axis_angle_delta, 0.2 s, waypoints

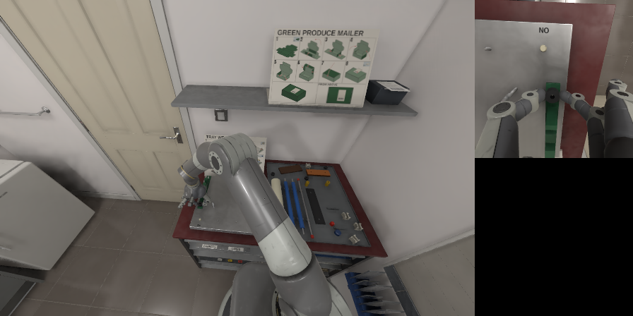R 477 433 66, -2 0 -100, 0 100 0, 25, tips 0 -28 175, 30 107 171, 0 21 177, -30 106 171. Base. Camera 22 165 892, 72 7 -69, 10 -99 0

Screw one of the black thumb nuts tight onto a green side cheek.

position: 0.0 -0.1 0.0; rotation: 0.02 0.01 1.00 26.8; gripper: 2.4; thumb: 0.0 0.1 0.0; index: 0.0 0.5 -0.4; middle: 0.0 -0.1 0.0; ring: 0.0 0.0 0.0
base: 0.0 0.0 0.0
